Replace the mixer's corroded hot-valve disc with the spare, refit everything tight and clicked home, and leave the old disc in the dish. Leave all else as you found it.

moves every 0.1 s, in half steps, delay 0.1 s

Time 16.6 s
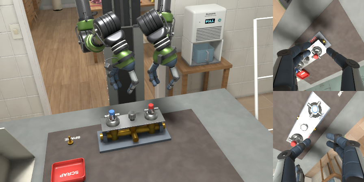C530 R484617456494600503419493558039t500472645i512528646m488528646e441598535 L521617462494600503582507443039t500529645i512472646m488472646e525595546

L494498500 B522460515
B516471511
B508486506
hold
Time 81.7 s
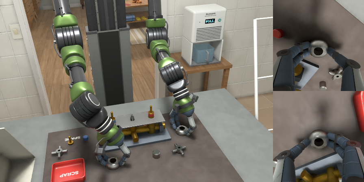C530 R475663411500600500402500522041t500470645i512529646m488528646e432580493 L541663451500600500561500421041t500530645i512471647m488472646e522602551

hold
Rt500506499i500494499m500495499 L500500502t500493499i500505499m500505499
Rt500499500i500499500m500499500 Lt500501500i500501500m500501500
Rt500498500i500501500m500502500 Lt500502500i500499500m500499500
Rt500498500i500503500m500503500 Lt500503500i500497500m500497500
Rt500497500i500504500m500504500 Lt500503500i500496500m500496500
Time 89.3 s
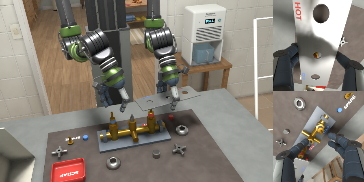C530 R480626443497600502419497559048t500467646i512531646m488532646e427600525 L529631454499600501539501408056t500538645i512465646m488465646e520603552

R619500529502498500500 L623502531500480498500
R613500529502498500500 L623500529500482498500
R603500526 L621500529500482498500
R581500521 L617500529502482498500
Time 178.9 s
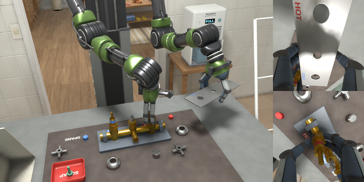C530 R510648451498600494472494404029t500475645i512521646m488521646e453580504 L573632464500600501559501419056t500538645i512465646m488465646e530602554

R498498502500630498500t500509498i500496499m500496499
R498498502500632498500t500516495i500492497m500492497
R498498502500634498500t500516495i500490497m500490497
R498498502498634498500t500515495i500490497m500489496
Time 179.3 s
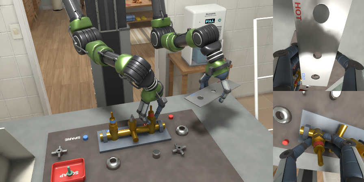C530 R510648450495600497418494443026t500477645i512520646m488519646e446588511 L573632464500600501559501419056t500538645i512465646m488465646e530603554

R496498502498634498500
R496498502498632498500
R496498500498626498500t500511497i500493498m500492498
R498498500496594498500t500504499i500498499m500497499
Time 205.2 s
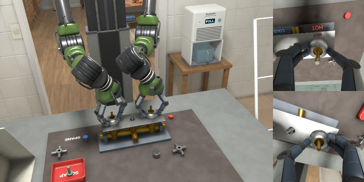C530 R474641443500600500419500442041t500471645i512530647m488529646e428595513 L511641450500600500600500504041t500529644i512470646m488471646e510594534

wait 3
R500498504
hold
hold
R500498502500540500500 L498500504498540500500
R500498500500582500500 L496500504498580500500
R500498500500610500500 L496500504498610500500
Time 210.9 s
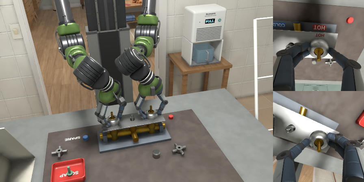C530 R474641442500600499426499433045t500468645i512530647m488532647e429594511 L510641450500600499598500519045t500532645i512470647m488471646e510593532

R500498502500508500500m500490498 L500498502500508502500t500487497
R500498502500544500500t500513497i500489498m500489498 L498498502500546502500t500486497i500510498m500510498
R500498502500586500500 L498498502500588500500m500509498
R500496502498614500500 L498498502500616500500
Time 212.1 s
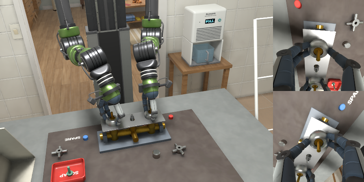C530 R474641442500600500430500571042t500470645i512529647m488529646e424603531 L510641450500600501521500402041t500530645i512471647m488472646e516602552

R500498504498502502500t500499500i500501500m500501500 L500498500498502502500t500501500i500499500m500499500
R500498504500460502500t500498500i500502500m500502500 L500498502500460500500t500502500i500498500m500498500
R500498504500416502500t500497500i500503500m500503500 L500500502500414500500t500504500i500497500m500497500
R498498502500384500500t500496500i500504500m500504500 L500500502500384500500t500504500i500496500m500496500
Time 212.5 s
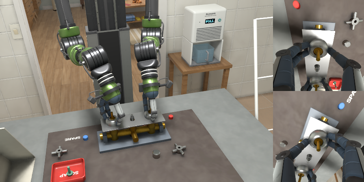C530 R474641442499600500428500569046t500468645i512531647m488531647e424603531 L510641450500600500524500403046t500532645i512469647m488470646e516602552

R498498500500372500500 L500498500500372500500t500504500i500496500m500495500
R500498500500370498500t500497500 L500496500500370498500
R500498500502370500500t500499500i500502500 L500496500500368498500t500501500
R502498502502370500500m500501500 L500498502500370498500
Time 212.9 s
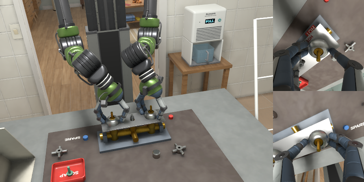C530 R474641442499600499400499500053t500464645i512534647m488534646e425600524 L510642450499600500585501447054t500537645i512465647m488466646e513600545

R502498502502378500500t500504500i500495500m500496500 L500498502500376498500t500496500i500504500m500504500
R502496502502408498500t500505500m500495500 L502496502500408498500t500495500i500505500m500505500
R500496504502446500500 L502496502502444498500t500495500i500505500
R500496504502476500500t500505500i500495500m500495500 L500498504502476500500t500495500i500505500m500505500
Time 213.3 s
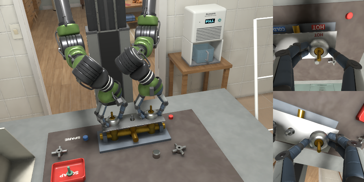C530 R474641442500600499422499438047t500467645i512531647m488531647e428595513 L510641450500600499599500512048t500533645i512468647m488468646e510594534

R500498504500498500500t500501500i500499500m500499500 L500496504502498500500t500499500i500501500m500501500
R500498502500542500500t500505499i500495499m500496499 L498498504500542502500t500496499i500503499m500502499
R500500502500586500500t500509498i500491498m500491498 L498498504500586500500t500491498i500506498m500505499
R500498504500616500500t500513496i500489497m500489497 L500500504500616500500t500486496i500510497m500509498
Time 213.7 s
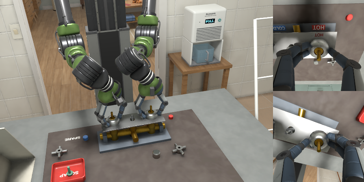C530 R474641442500600499417499444044t500469645i512530647m488530647e429594512 L510641450500600500600500504044t500532645i512471647m488471646e510594533

R500498504498626500500t500513497m500490498 L500498504500628500500
R500498502498628498500t500514497i500489498m500489498 L500498502498632500500t500486497i500511498m500509498
R500498502498630498500 L500498502498632500500
R500498504498630498500t500513497 L500498504496632500500
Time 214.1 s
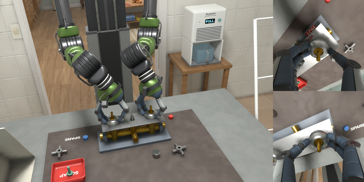C530 R474641442499600500401499517042t500470645i512529647m488529646e425600523 L510642450499600501575501433041t500530645i512471646m488472646e512599544

R500498504498622500500i500489497m500490498 L502498502496624500500
R502498502496590500500 L502498500496592500500
R502498502496554500500t500510498i500492498m500493499 L502498500496554500500t500490498i500508498m500507499
R500498502498524500500t500503500i500497500m500498500 L502496500498526500500t500497500i500503500m500502500
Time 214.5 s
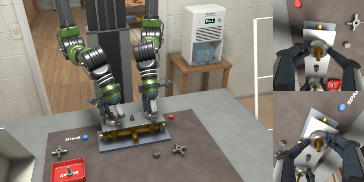C530 R474641442500600500433500574042t500470645i512528647m488529646e424602531 L510642450500600500517500402041t500530645i512471647m488472646e516602552

R500498502500502500500t500499500i500501500m500501500 L502498500498504500500t500501500i500499500m500499500
R500498502500460502500t500498500i500502500m500502500 L502498500500460500500t500503500i500498500m500498500
R500500504500416502500t500497500i500503500m500503500 L502500502500414502500t500504500i500498500m500498500
R500500502500384500500t500496500i500504500m500504500 L500498502500384502500t500505500i500497500m500497500
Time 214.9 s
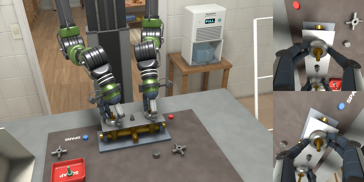C530 R474641442499600500428499569046t500467645i512531647m488530647e424603531 L510642450500600500524500403046t500532645i512469647m488470646e516602552

R500498500500374500500t500496500i500505500m500505500 L498498500498372500500
R500496500500370498500 L498498500498370498500i500497500m500497500
R500496500502370498500t500499500i500502500m500502500 L498498500500368498500m500497500
R500498502502370500500 L500496502500370498500
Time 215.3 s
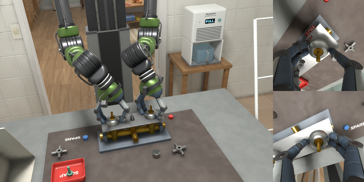C530 R474641442499600499400499500054t500463645i512535647m488535647e425600524 L510642450499600499585501447053t500536645i512466647m488467646e513600545

R500498502502378500500t500504500i500495500m500496500 L500496502502376498500t500496500i500505500m500504500
R502496504502408500500t500505500m500495500 L502496502502408498500t500495500
R502496504502444500500i500495500m500495500 L502496502502444500500i500505500
Rt500505500i500494500m500495500 L500498504502474500500t500495500i500505500m500505500
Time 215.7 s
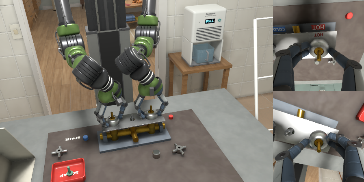C530 R474641442500600499422499438048t500467645i512532647m488532647e428595513 L510642450500600499599500512047t500533645i512469647m488469646e510594534

Rt500505500m500499500 Lt500498500i500502500m500501500
Rt500502499i500497499m500498499 L500498504500498500500t500493499i500505499m500504499
R500498502t500507498i500493498m500493498 L500498504t500488497i500509497m500507498
R500498502500500500500t500512497i500489497m500489498 Lt500486496i500510497m500508498
R500498502500506500500i500489497m500489498 L498498504500508500500t500485496i500511497m500509498
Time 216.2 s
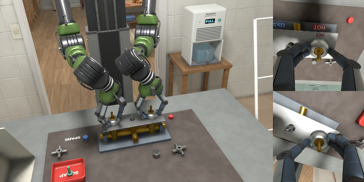C530 R474641442499600499426499433044t500469645i512530647m488531646e429594511 L510641450500600500598500519042t500531645i512471647m488472646e510593532

R500498502500544500500t500513497i500488497m500489498 L498498504500544500500t500486497
R500498502498586500500m500489498 L498498504500588500500
R500498502498616498500 L498498504500618500500
R500498504498626498500 L498498504500630500500
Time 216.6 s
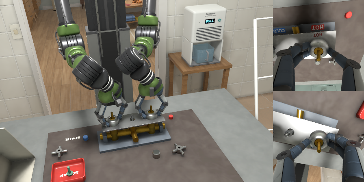C530 R474641442499600500417499445042t500470645i512529646m488530646e428596515 L510642450500600500600500505041t500530645i512472646m488473646e510595535

R500498504498628498500 L500498504498632500500
R500498504498628498500 L500498504498632500500
R500498504498628498500 L500498502498632500500
R500498504498622498500 L502498502496626500500
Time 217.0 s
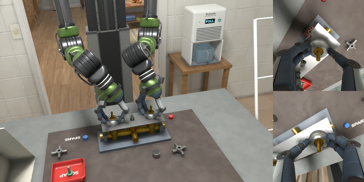C530 R474641442499600500404499527042t500470645i512529646m488529646e424601526 L510642450499600501568501427041t500530645i512472646m488473646e513601547

R500498502498590500500 L502498502496592500500
R500498502498554500500t500510498i500492499m500493499 L502498500496556500500t500490498i500509498m500507499
R500498504498524502500t500503500i500497500m500498500 Lt500497500i500503500m500502500
R500498504498502502500t500499500i500501500m500501500 L502498500498504500500t500501500i500499500m500499500
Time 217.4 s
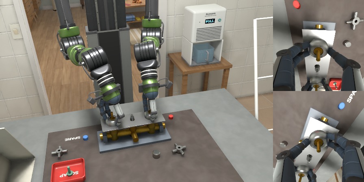C530 R474641442500600500435500576042t500470645i512529646m488529646e424603531 L510642450500600500515500401041t500530645i512471646m488473646e516602552

R500498504500460502500t500498500i500502500m500502500 L502498502500460500500t500503500i500498500m500498500
R500498502500416500500t500497500i500504500m500504500 L502498502500416500500t500504500i500497500m500497500
R498498502500386500500t500497500i500504500m500505500 L500498502500384500500t500504500i500496500m500497500
R500498500500374500500t500497500 L500498500498372500500t500504500i500496500m500495500
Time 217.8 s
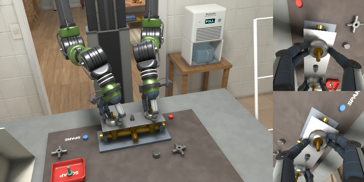C530 R474641443499600500422499563047t500467645i512531647m488531647e424602530 L510642450500600501532501405047t500534645i512469647m488470646e516602551

R500498500500370500500m500502500 L498498500498370498500t500502500
R500498500502370500500i500502500m500501500 L500498500500370498500
R500498502502370500500m500501500 L500496500500370498500m500498500
R502496502502376500500t500504500i500495500m500496500 L500496500500376498500t500496500i500504500m500504500
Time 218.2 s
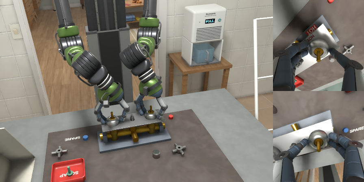C530 R474641442499600499400498490053t500464645i512534647m488534647e425599521 L510642450499600500590501456054t500537645i512465647m488466646e512599542

R502496502502408498500t500505500i500495500m500495500 L500496502500406498500t500495500i500505500
R502496502502446498500t500505500i500495500 L500498502502444500500i500505500m500505500
R500498504502476500500t500505500i500495500m500495500 L500498504502476500500t500495500i500505500m500505500
R500498504500498502500t500502500i500498500m500498500 L500496504502500500500t500499500i500501500m500501500
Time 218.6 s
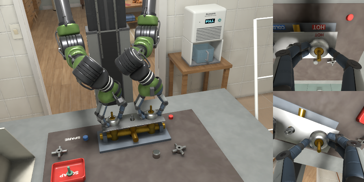C530 R474641442500600499423499436046t500468645i512531647m488531647e429594512 L510642450500600499599500515047t500533645i512469647m488469646e510594533

R500498502500542502500t500506499i500494499m500494499 L500498504500542500500t500496500i500502500m500502500
R500498502500586500500t500511497i500490498m500490498 L500500504500586500500t500491498i500506499m500504499
R500498504500616498500t500513496i500489497m500489497 L500500504500616500500t500486496i500510497m500509498
R500498504498626498500t500515496i500489497m500488497 L500498504500628500500
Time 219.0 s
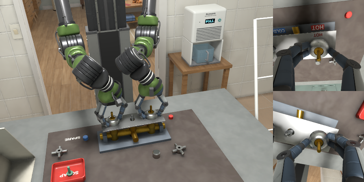C530 R474641442499600499413499451043t500469645i512529647m488530647e428596515 L510642450500600500600500496043t500531645i512470647m488471646e510595535

R500498504498628498500i500489497 L500498504498632500500t500486497i500512497m500510498
R500498504498630498500 L500498504498632500500
R500498504498630498500 L500496504498630500500
R500498504498622498500 L502496502496624500500
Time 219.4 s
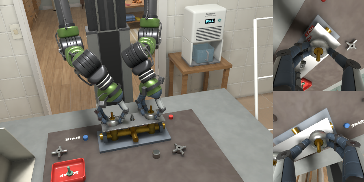C530 R474641442499600500401499517042t500470645i512529646m488529646e424601526 L510642450499600501574501433041t500530645i512471646m488473646e513601547

R500498504496590500500 L502496502496592500500
R500496504496554500500t500511498i500492499m500493499 L502496500496556500500t500490498i500509498m500507499
R500496504498524500500t500504500i500497500m500497500 Lt500497499i500503499m500503499
R500498502500504500500t500499500i500501500m500501500 L502498500498502502500t500501500i500499500m500499500
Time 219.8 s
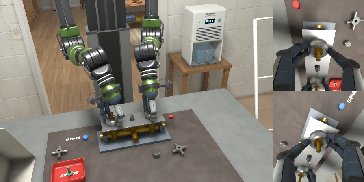C530 R474641442500600500433500574042t500470645i512528646m488528646e424603532 L510642450500600500517500401041t500530645i512471646m488472646e516603552

R500498502500460502500t500498500i500502500m500502500 L502498502500460502500t500503500i500499500m500498500
R500498502500416502500t500497500i500504500m500504500 L502498502500416502500t500504500i500498500m500498500
R500498502500384502500t500496500i500504500m500505500 L500498502500384500500t500504500i500496500m500497500
R500498500500374500500i500504500 L500498500500372498500t500504500m500495500
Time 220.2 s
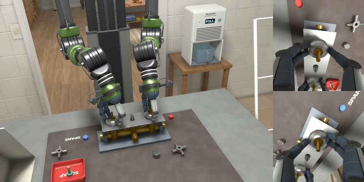C530 R474641443499600500422499563047t500467646i512531647m488531647e424602530 L510642450499600500532501405047t500533645i512469647m488470646e516602551

R500498500500370498500i500502500 L498498500500370498500
R500498500502370498500i500502500 L500498500500368498500t500501500
R500498502502370500500m500501500 L500498500500368498500
R500496502502378500500t500504500i500495500m500496500 L500496502500374498500t500496500i500504500m500504500
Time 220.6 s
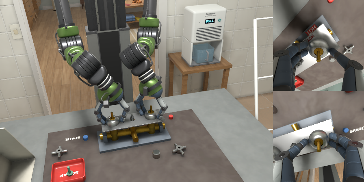C530 R474641442499600499401499490053t500464646i512534647m488534646e425599521 L510642450499600500590501456054t500537645i512465647m488466646e512599542

R502496504502408500500t500505500m500495500 L500496502500408498500t500495500i500505500m500505500
R502496504502444500500t500505500 L502496504502444500500
Rt500505500i500495500m500495500 L502498504502476500500t500495500i500505500m500505500
R500498504t500502500i500498500m500498500 Lt500498500i500501500m500501500
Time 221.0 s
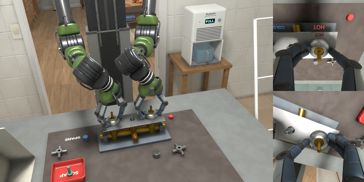C530 R474641442500600499423499436046t500468646i512531647m488531647e429594512 L510642450500600499599500515047t500533645i512469647m488469646e510594533

Rt500507498i500494498m500495499 Lt500494499i500504499m500504499
Rt500512497i500489498m500491498 Lt500489497i500508498m500507498
Rt500513496i500488497m500489497 Lt500487497i500510498m500509498
R500498502500506500500t500513496i500487497m500488497 L498498502500508500500t500486497i500511498m500509498
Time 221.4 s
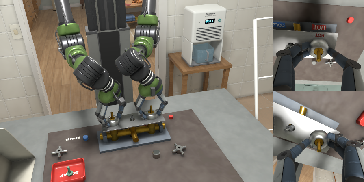C530 R474641443500600499426499433043t500470645i512530647m488530647e429594512 L510642450500600500598500519043t500531645i512471646m488472646e510593532

R500498502500544500500t500513497 L498498502500544500500
R500498502500586500500 L498498502500586500500
R500498502498616498500m500489498 L498498504500616500500
R500498502498626498500 L500498504498628500500
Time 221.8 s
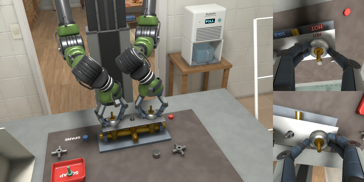C530 R474641442499600500408499460042t500471645i512529646m488529646e428596515 L510642450500600500599500487041t500530645i512472646m488473646e510595535

R500498502498628498500 L500498504498630500500
R500498502498628498500 L500498502498632500500
R500498504498628498500 L500498502498630500500
R500498504498622500500 L502498502496624500500
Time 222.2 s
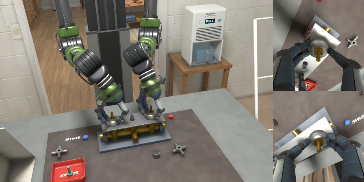C530 R474641442499600500407499536041t500470645i512529646m488529646e424601526 L510642450500600501560501420041t500530645i512471647m488473646e513601547

R500498502498590500500 L502498502496592500500
R500498502498554500500t500510497i500492498m500493498 L502498500496556500500t500490498i500509498m500507499
R500498504498524500500t500504499i500497499m500498499 Lt500497499i500503499m500502499
R498498504498502500500t500499500i500501500m500501500 L502498500500502502500t500501500i500499500m500499500
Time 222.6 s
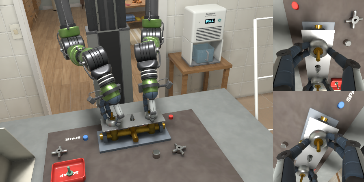C530 R474641442500600500436500577042t500470645i512529646m488528646e424603531 L510642450501600500512500401041t500530645i512471647m488472646e516603552

R498498504500460502500t500498500i500502500m500502500 L502498502500458502500t500503500i500499500m500499500
R498498502500416502500t500497500i500504500m500504500 L502498502500414502500t500504500i500498500m500498500
R500498502500384502500t500497500i500505500m500505500 L500500502500384500500t500505500i500496500m500497500
R500498500500374500500t500496500m500505500 L498498500500372500500t500504500m500495500
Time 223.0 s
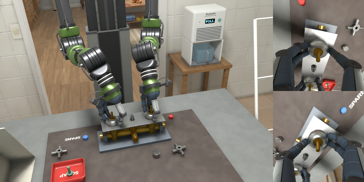C530 R474641443499600500417499556048t500466645i512532646m488531646e424602530 L510642450499600500541501409048t500534645i512469647m488470646e516602551

R500498500502370498500i500503500 L498498500500370498500t500502500i500497500
R500498500502370498500t500499500 L500498500500370498500i500498500
R500498500502370498500 L500498500500370498500
R502496502502378500500t500504500i500496500m500496500 L500498502500376498500t500496500i500504500m500504500
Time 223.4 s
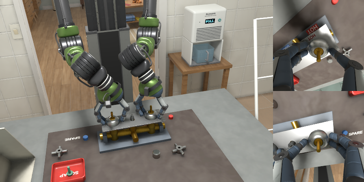C530 R474642442499600499402499480054t500463645i512535646m488535646e425599521 L510642450499600499594501465054t500536645i512465647m488466646e512599542

R502496502502408500500t500505500i500495500 L500498502502406498500i500505500
R502496504502444500500t500505500m500495500 L502498504502444498500t500495500m500505500
Rt500505500i500495500m500496500 L502498504502474500500t500496500i500505500m500505500
R500498504500500500500t500505500i500495500m500500501 L500498504500498500500t500501500i500504500m500504500
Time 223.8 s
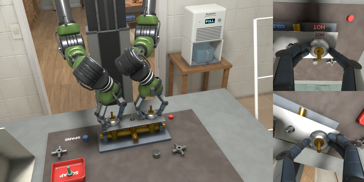C530 R474641442500600499424499436047t500467645i512531646m488532646e429594512 L510642450500600499599500515047t500533645i512469646m488469646e510593532

R500498502500542500500t500502500i500498500m500498500 L498498504500542500500t500497500i500502500m500501500
R500500502500586500500t500507498i500494499m500494499 L498498504500588500500t500491498i500505499m500504499
R500500504500616500500t500512497i500491498m500489498 L500498504500618500500t500485497i500509498m500508498
R500498504498626500500t500513497i500490498m500490498 L500498504500628500500t500487497
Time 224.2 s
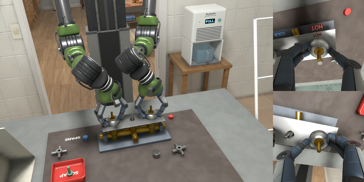C530 R474641442499600500409499460043t500470645i512530647m488530646e428596515 L510642450500600500599500486043t500531645i512471647m488472646e510595535

R500498504498628500500t500514497i500489498m500489498 L500498504500630500500t500486497i500511497m500509498
R500498502498630498500 L500498504498630498500i500512497m500510498
R498498504498630498500 L502498504498630500500
R500498504496622498500m500491498 L502498502496624500500
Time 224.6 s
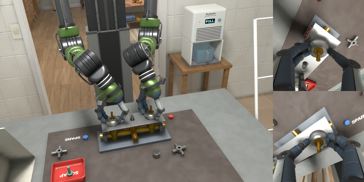C530 R474642442499600500404499527041t500470645i512529647m488528646e424601526 L510642450500600501568501426041t500530645i512471647m488473646e513601547

R500498502496590500500 L502498500496592500500
R500498502496554500500t500511497i500493498m500494498 L502498500496556500500t500490498i500509498m500507499
R500498502498526500500t500504499i500497499m500498499 L502498500498526500500t500497499i500503499m500503499
R500498502500504500500t500499500i500501500m500501500 L502498500500504502500t500501500i500499500m500499500
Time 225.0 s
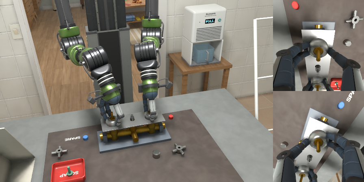C530 R474641442500600500435500576042t500469645i512528647m488528646e424603532 L510642450501600500515500401041t500530645i512471647m488472646e516603552

R500498504500460502500t500498500i500502500m500502500 L502498500500460502500t500503500i500498500m500498500
R498498504500416502500t500497500i500503500m500503500 L502498502500414502500t500504500i500498500m500497500
R498500502500384502500t500496500i500504500m500504500 L500498502500384500500t500505500i500496500m500497500
R500498500500374500500t500495500i500505500m500505500 L500498500498372498500t500505500i500496500m500495500
